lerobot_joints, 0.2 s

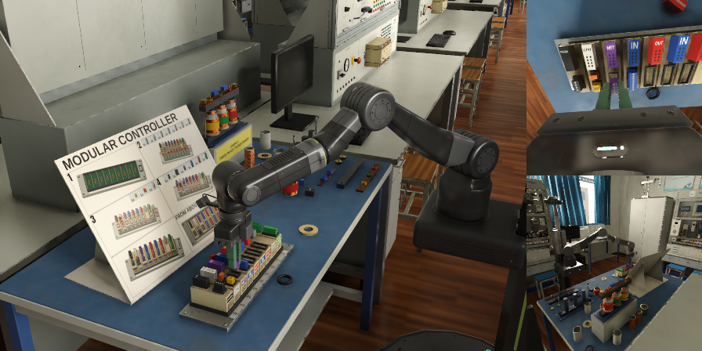R joints -56 69 36 0 75 54, 516 562 107, 0 0 -100, 3 -100 0, 13. Torso joints 488. Base. Camera -96 1613 886, 41 -81 -41, -89 -45 -1
{"j1.pos": -56.1, "j2.pos": 68.7, "j3.pos": 35.9, "j4.pos": -0.2, "j5.pos": 75.3, "j6.pos": 54.3, "grip.pos": 12, "t1.pos": 488.4, "forward.pos": 0.0, "left.pos": 0.0, "turn_left.pos": 0.0}

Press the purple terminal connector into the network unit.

{"j1.pos": -56.1, "j2.pos": 69.4, "j3.pos": 36.3, "j4.pos": -0.2, "j5.pos": 74.3, "j6.pos": 54.3, "grip.pos": 0, "t1.pos": 488.5, "forward.pos": 0.0, "left.pos": 0.0, "turn_left.pos": 0.0}
